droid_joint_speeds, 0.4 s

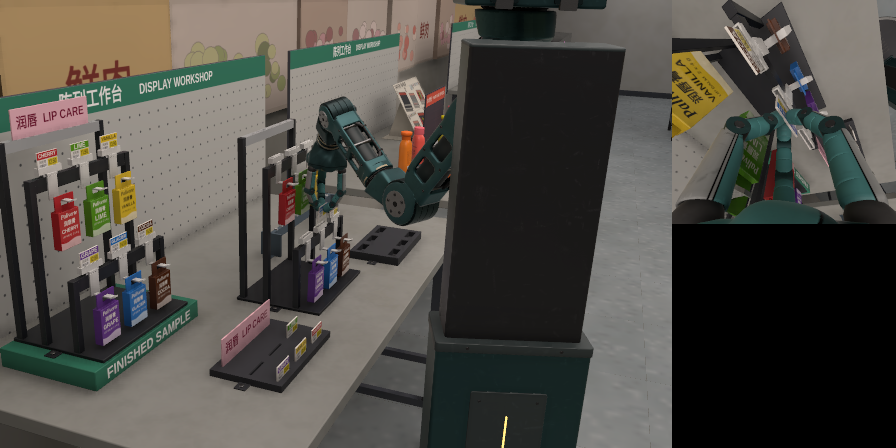R joints -43 29 100 -18 -89 -153, 464 320 216, 3 8 -100, -98 -19 -5, 0, tips 0 -7 151, 10 6 152, -6 4 152. Torso joints 803. Base. Camera -1119 249 700, 95 2 -32, 3 -100 3

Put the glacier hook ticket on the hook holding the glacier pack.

[0.00, -0.07, -0.02, -0.01, 0.14, 0.07, 1.00, 0.000, 0.000, 0.000, 0.000, 0.000, 0.000, 0.000, 0.000, 0.000, 0.000, 0.000, 0.000, 0.000]
